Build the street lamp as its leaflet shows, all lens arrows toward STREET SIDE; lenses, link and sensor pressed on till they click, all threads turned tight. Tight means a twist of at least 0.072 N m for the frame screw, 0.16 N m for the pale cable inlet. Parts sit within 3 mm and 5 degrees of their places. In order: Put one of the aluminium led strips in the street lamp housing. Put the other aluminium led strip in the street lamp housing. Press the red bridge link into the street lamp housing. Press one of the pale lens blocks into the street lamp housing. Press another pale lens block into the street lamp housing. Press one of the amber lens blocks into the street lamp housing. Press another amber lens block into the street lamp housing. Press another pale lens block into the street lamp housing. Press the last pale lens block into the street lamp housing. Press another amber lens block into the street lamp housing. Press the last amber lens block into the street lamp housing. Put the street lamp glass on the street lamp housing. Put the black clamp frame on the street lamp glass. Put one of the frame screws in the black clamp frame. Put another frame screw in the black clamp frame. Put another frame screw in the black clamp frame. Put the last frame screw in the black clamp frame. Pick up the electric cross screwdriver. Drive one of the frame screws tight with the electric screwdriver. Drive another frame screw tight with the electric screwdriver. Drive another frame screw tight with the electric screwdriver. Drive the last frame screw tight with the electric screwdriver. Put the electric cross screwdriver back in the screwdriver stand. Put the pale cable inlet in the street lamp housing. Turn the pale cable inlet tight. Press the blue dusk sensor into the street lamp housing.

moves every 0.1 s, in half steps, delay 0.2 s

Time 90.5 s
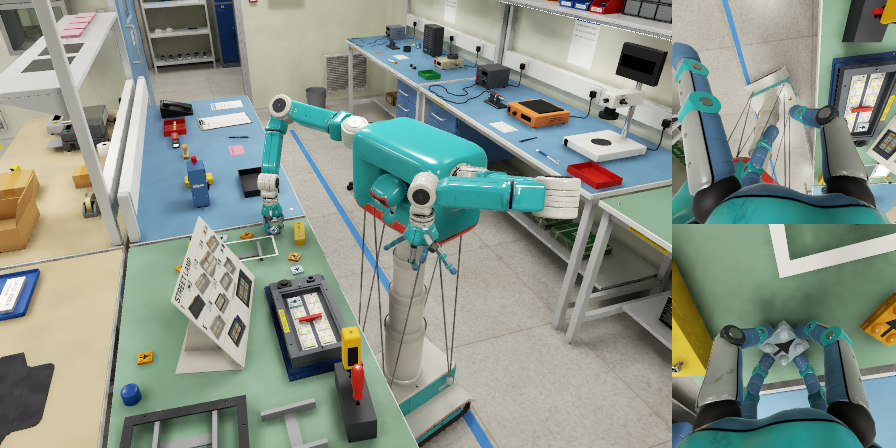C532 R429764666500600500426500568036t500475623i525500623m500524624r475500623e445654709 L547689506500600500443500418022t500518623i595500610m500482624r404500608e618633488

R500482500
R502474497
R507464483500502500500
R514454466502506501500
R522448437502510501500
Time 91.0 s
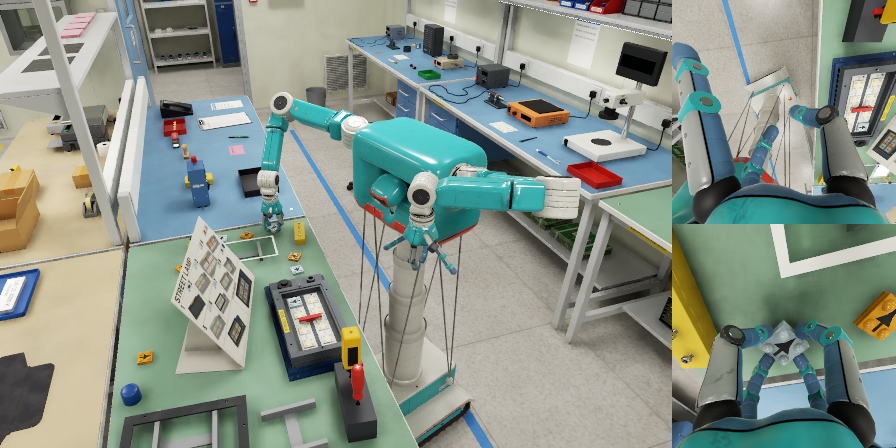C532 R430760666500600500426500568036t500475623i525500623m500524624r475500623e446652710 L547689506500600500443500418022t500518623i595500610m500482624r404500608e618633488

R531446414503512500500
R537448403503514500500e471486440
R539450400503514500500e469484429
R538456397503514500500e469488419
R540462396501514498500e472494409
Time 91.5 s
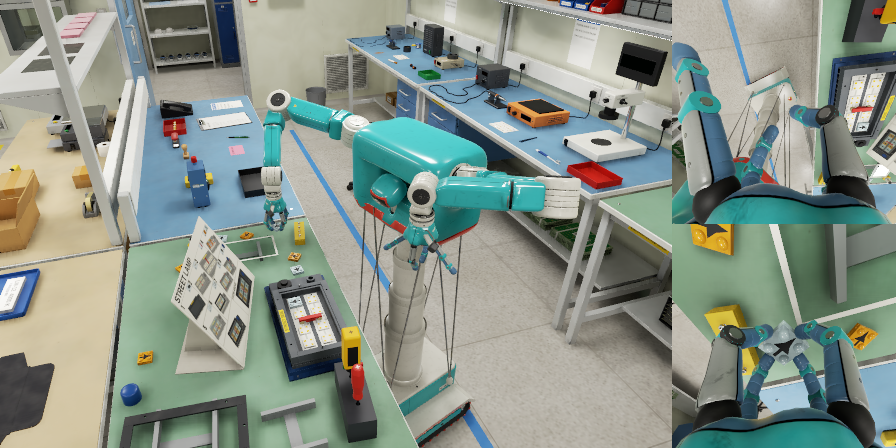C532 R437746646500600502434498575036t500475623i525500623m500524624r475500623e443648703 L547689506500600500443500418022t500518623i595500610m500482624r404500608e618633488

R540474396501514498500
R541484394503514500500
R540492391502514501500
R540496391500514500500
R540498391501514498500e503514385
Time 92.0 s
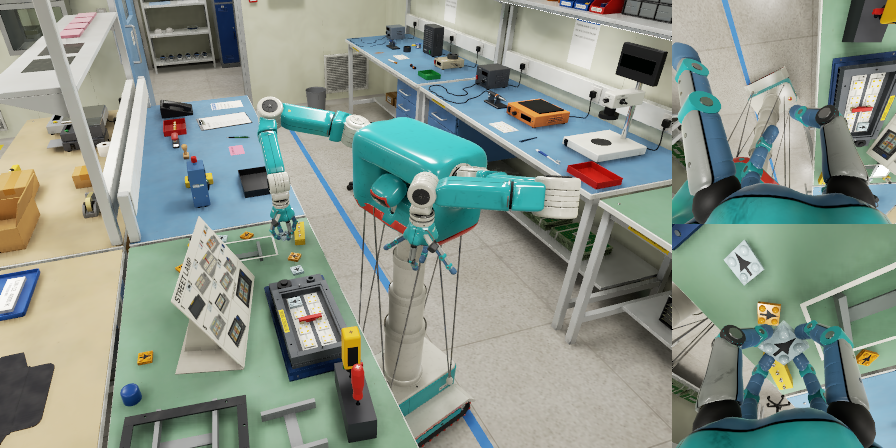C532 R448739618501600505444497583036t500475623i525500623m500524624r475500623e436647679 L547689506500600500443500418022t500518623i595500610m500482624r404500608e618633488

R542498392503514500500e512508386
R542498392502514501500
R542498392500514500500
R540496391501514498500
R540496391501512498500
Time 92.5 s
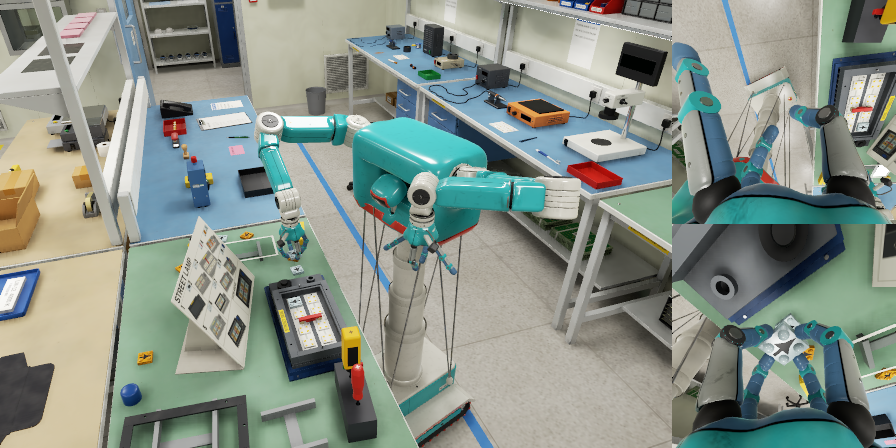C532 R459740589502600507455495589036t500475623i525500623m500524624r475500623e437651648 L547689506500600500443500418022t500518623i595500610m500482624r404500608e618633488

R542498392500512500500
R541500394500514500500
R537508399500514500500
R534522411501512498500
R523536443500508500500
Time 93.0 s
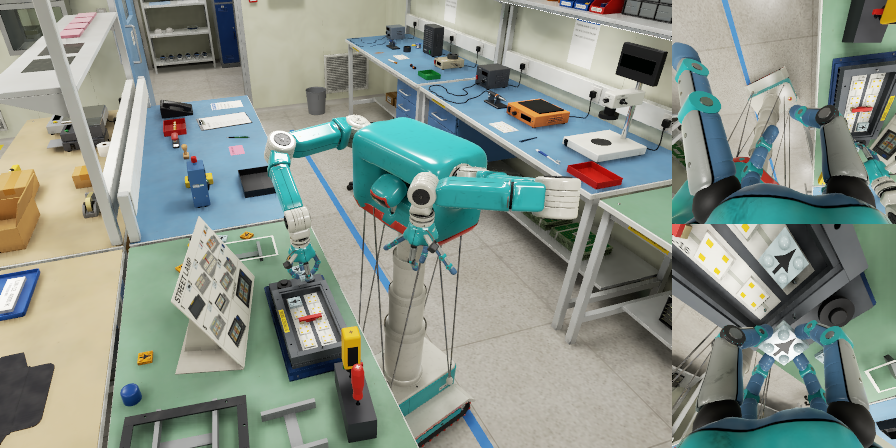C532 R469740560505600508467494594036t500475623i525500623m500524624r475500623e449658623 L547689506500600500443500418022t500518623i595500610m500482624r404500608e618633488

R510542473
R500528493499502502500
R500508500
hold
hold
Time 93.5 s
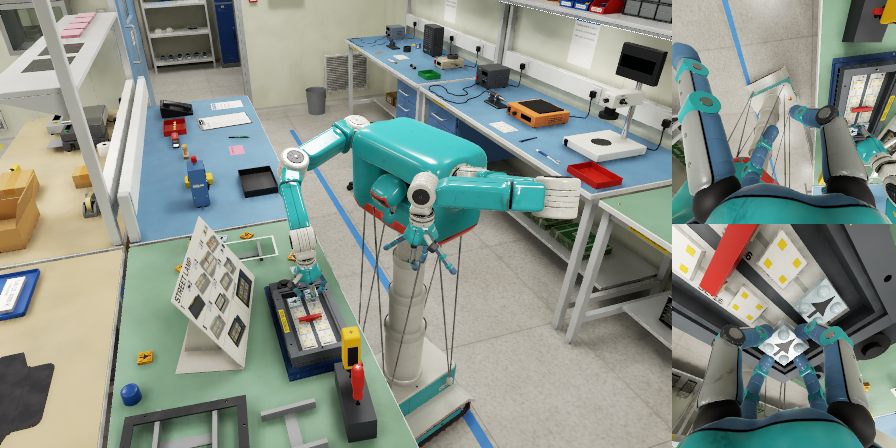C532 R473748549506599508472493596036t500475623i525500623m500524624r475500623e460668611 L547689506500600500443500418022t500518623i595500610m500482624r404500608e618633488

R503508502
R503518502
R503520502
R502514504
R502506504
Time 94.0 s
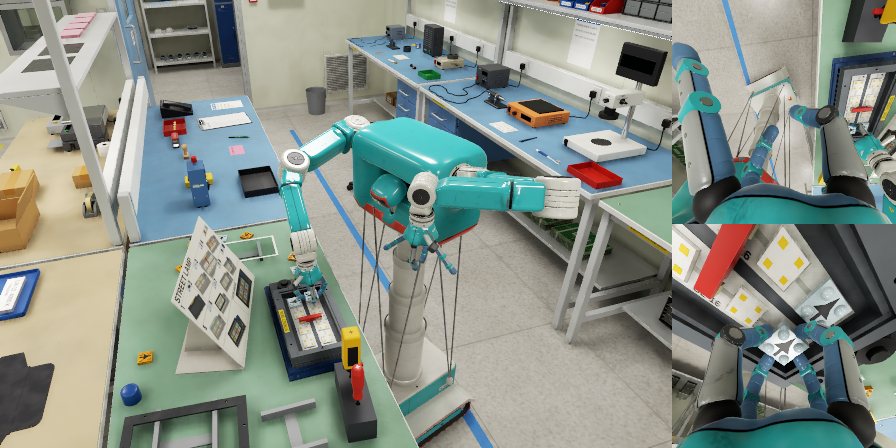C532 R473751549506600508472494596036t500475623i525500623m500524624r475500623e460669611 L547689506500600500443500418022t500518623i595500610m500482624r404500608e618633488

R502500504
Rm500492497r506500498
hold
hold
R502500501500498500500
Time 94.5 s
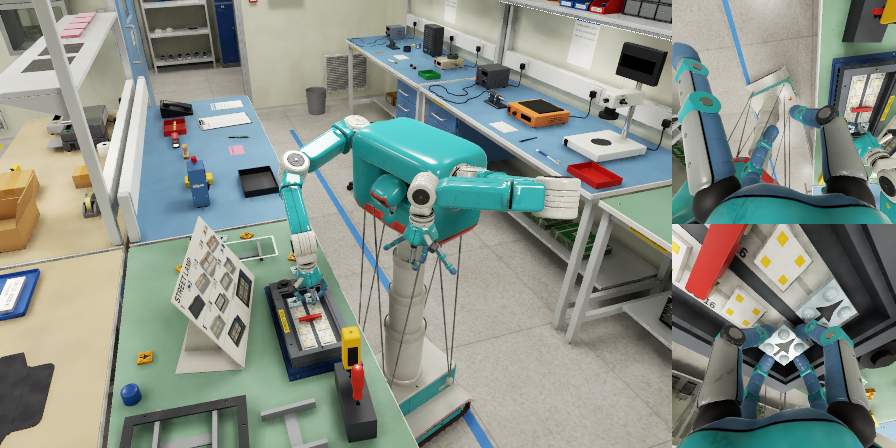C532 R474752549506600508472494596036t500475623i525500623m500524624r476500623e460670611 L547689506500600500443500418022t500518623i595500610m500482624r404500608e618633488

hold
R503500502
hold
hold
Rt500503499i496500499m500496499r502500500
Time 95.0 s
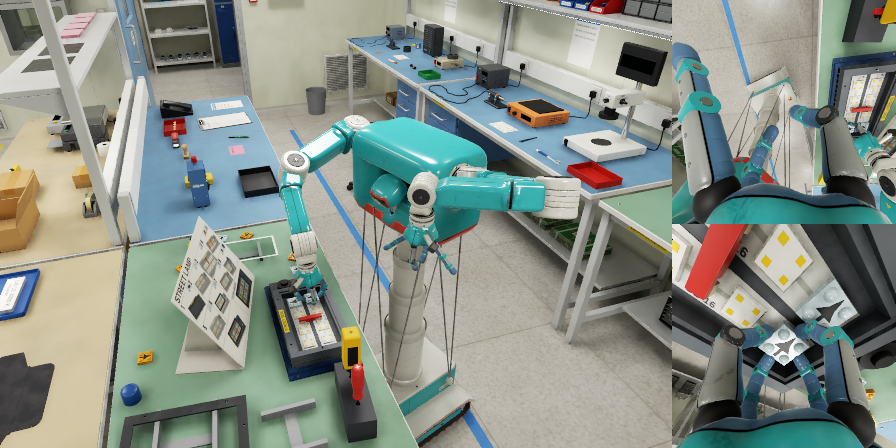C532 R474753549506599508471494596036t500475623i525500623m500524624r476500623e460671611 L547689506500600500443500418022t500518623i595500610m500482624r404500608e618633488

R502496501t500501500i499500500m500499500r499500500
R500492500t500498500i502500500m500502500r498500500
R501486498499500502500t500504499i495500498m500494498r504500499
R502482501490500507500t500511496i485500494m500484494r515500495
R504480505484500513500t500517492i476500489m500475488r524500489
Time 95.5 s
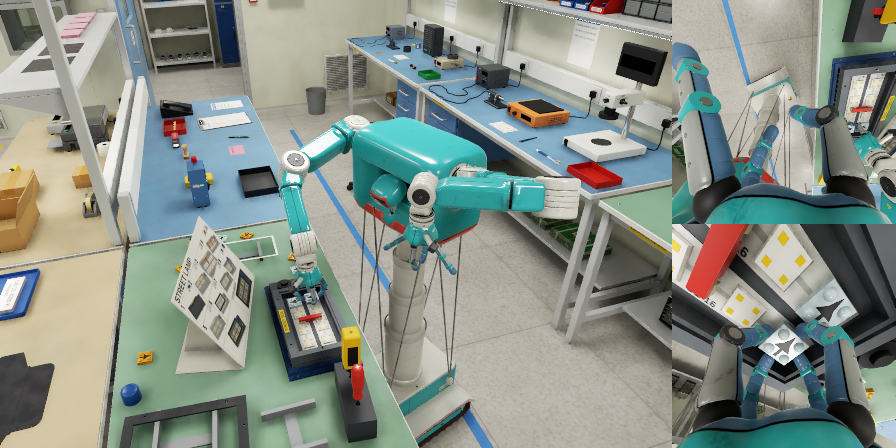C532 R473752549506599508471494596039t500474624i526500624m500526624r474500623e460670611 L547689506500600500443500418022t500518623i595500610m500482624r404500608e618633488

R504488505489500509500t500518491i474500487m500474486r526500487
Ri475500488
Rt500517492
R502500501m500475487
R502502501
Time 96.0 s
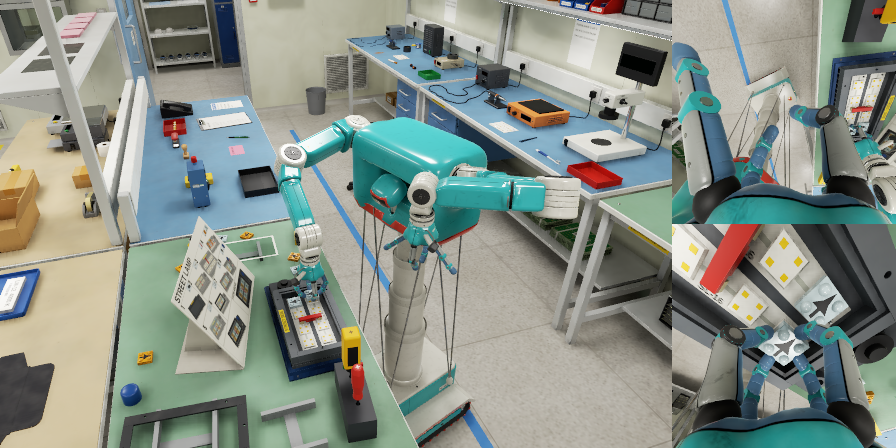C532 R474749550500600500471499596034t500476623i524500623m500523623r476500623e457665613 L547689506500600500443500418022t500518623i595500610m500482624r404500608e618633488

R502502501
hold
hold
hold
R502500501
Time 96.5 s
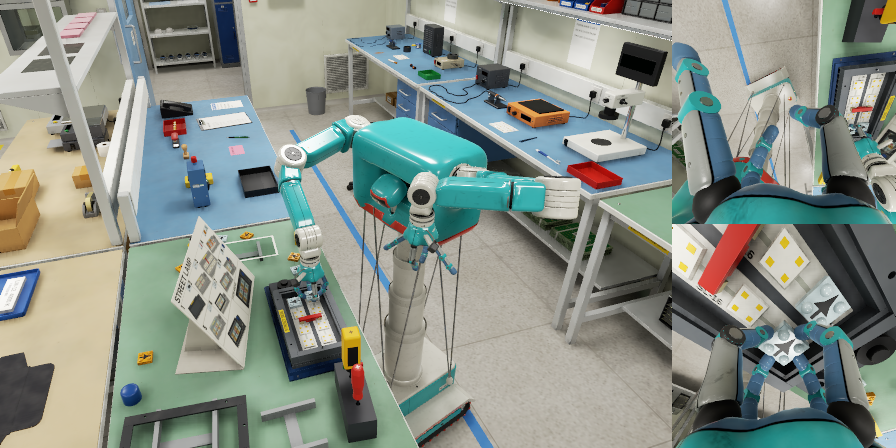C532 R474750550500600501471499596034t500476623i524500623m500523623r476500623e458666613 L547689506500600500443500418022t500518623i595500610m500482624r404500608e618633488

R502506501
R502510501
R500512500
R502512501
R503514502
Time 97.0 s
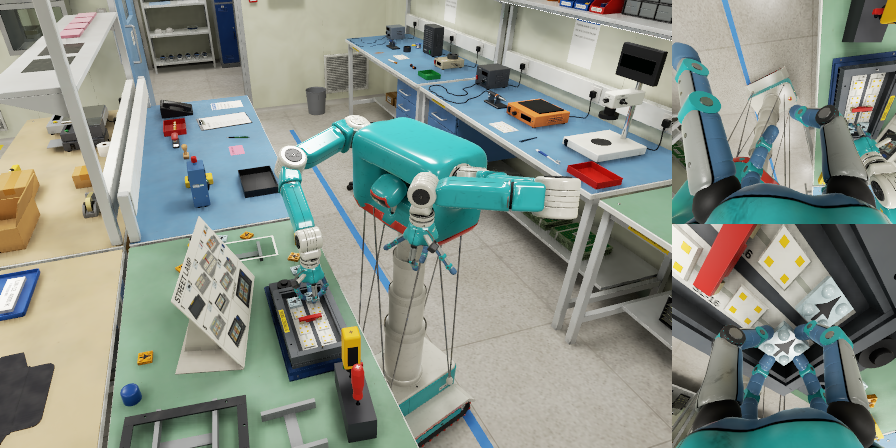C532 R474752549500600501472499596034t500476623i524500623m500523623r477500623e458667612 L547689506500600500443500418022t500518623i595500610m500482624r404500608e618633488

R505514503
hold
hold
hold
R507518505
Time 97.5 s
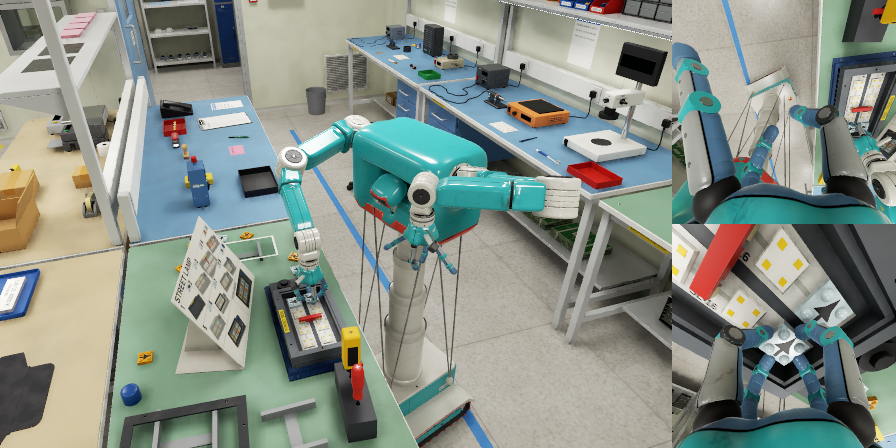C532 R473753549500600501472499596034t500476623i524500623m500523623r477500623e458668612 L548689506500600500443500418022t500518623i595500610m500482624r404500608e618633488

R507520505
R505524503
hold
hold
hold
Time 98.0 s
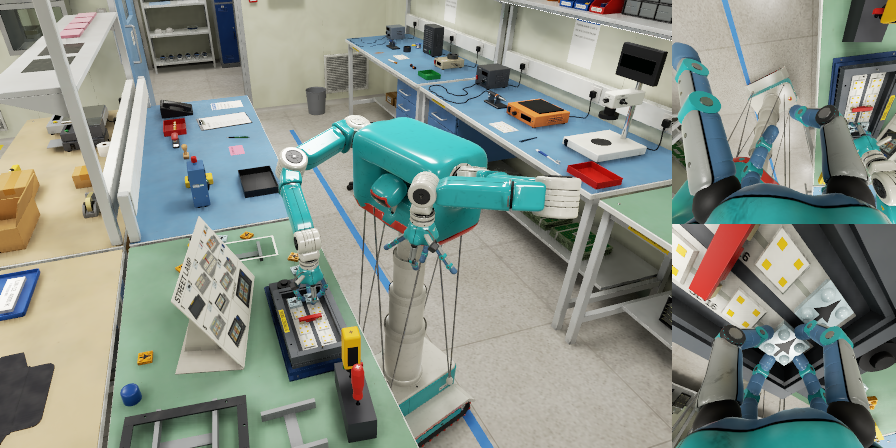C532 R473753549501600501472499596034t500476623i524500623m500523623r477500622e458668612 L548689506500600500443500418022t500518623i595500610m500482624r404500608e618633488

R507524505
hold
hold
R500484500
R502472501
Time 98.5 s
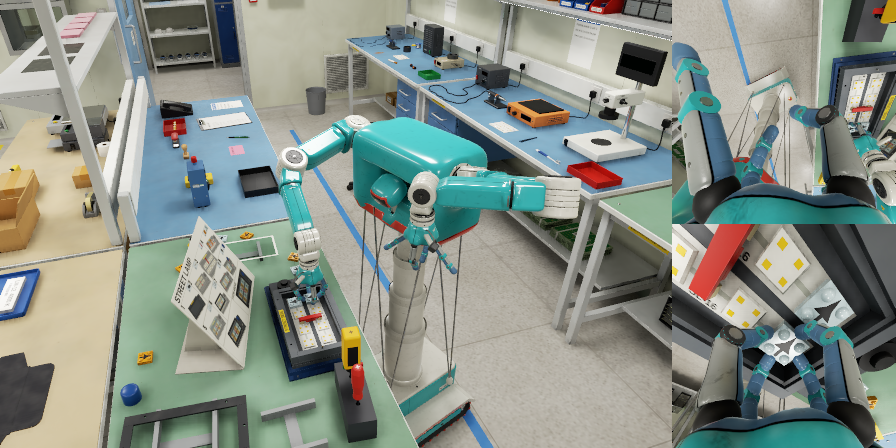C532 R473753549501600501472499596034t500476623i524500623m500523623r477500622e458668612 L548689506500600500443500418022t500518623i595500610m500482624r404500608e618633488

R500464500
R503468502
R502478501
hold
hold
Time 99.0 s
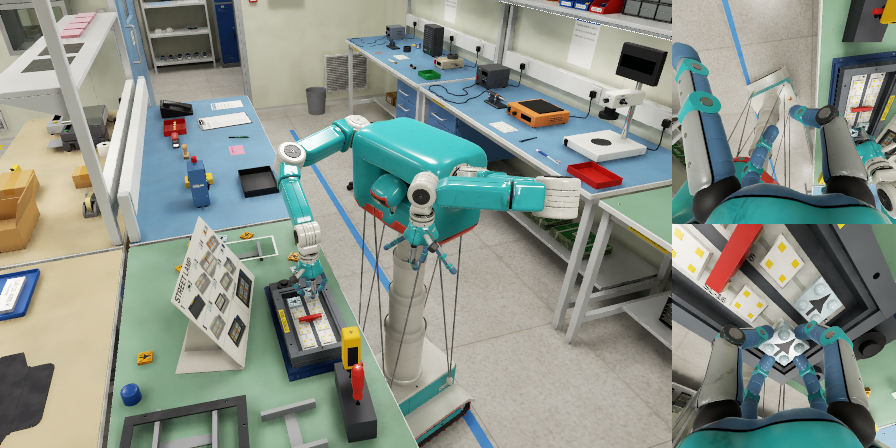C532 R473746549500600501471499596034t500476623i524500623m500523623r477500622e457664613 L547689506500600500443500418022t500518623i595500610m500482624r404500608e618633488

hold
R498512499507500493500
R498524496514502488500
R501520498511502491500
hold
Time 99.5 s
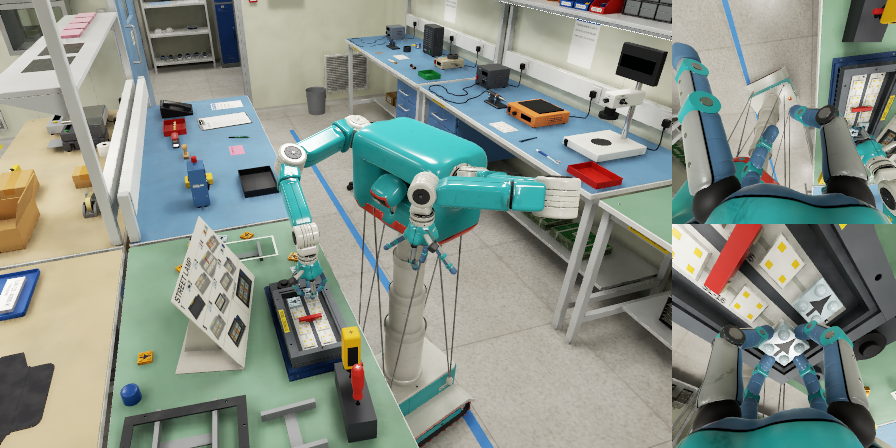C532 R473748549503600504472497596034t500476623i524500623m500523623r477500622e458665613 L547689506500600500443500418022t500518623i595500610m500482624r404500608e618633488

R502498501
hold
hold
R503504502500498500500
R505508503503498500500
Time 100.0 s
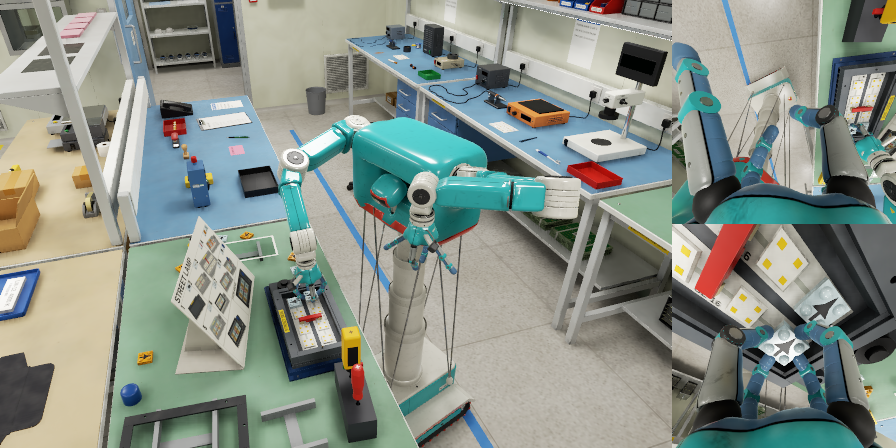C532 R473750549506600508472494596034t500476623i524500623m500523623r477500622e460669611 L547689506500600500443500418022t500518623i595500610m500482624r404500608e618633488

R505508503
R502506501
R500504503
hold
R502498504
